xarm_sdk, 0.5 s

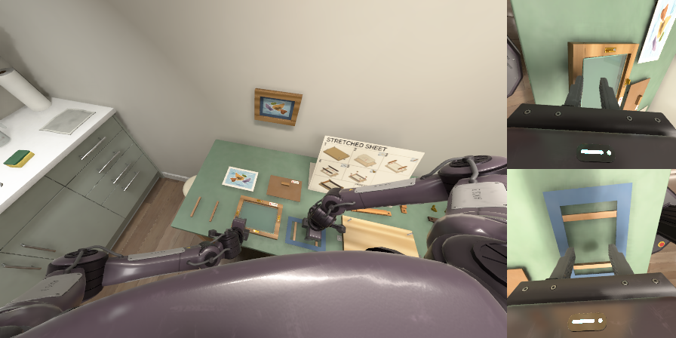R 283 -287 45, 0 -1 -100, -92 40 0, 54. L 359 -2 54, 53 -23 -82, 75 -33 58, 26. Base. Camera 125 -14 826, 56 -10 -82, -17 -99 0
right.set_servo_cartesian([283.4, -287.0, 45.3, -179.9, -0.3, -113.7])
right.set_gripper_position(417)
left.set_servo_cartesian([358.8, -2.3, 54.0, 144.7, 0.1, 66.4])
left.set_gripper_position(200)
base.move(0.0, 0.0, 0.0)

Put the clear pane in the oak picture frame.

right.set_servo_cartesian([283.5, -287.1, 45.2, -179.9, -0.3, -113.7])
left.set_servo_cartesian([362.0, -25.7, 55.4, 144.7, 0.1, 66.4])
left.set_gripper_position(0)
